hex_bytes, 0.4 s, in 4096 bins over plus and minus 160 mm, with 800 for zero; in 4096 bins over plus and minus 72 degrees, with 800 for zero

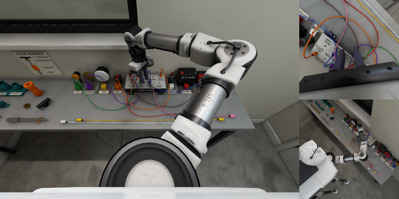R -27 478 470, 16 98 -11, -60 1 -80, 24. Base. Head 0 55. Camera 1449, 0 82 57, 100 0 0

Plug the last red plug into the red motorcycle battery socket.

B2470A8897AF6DCB96C92800800800800800
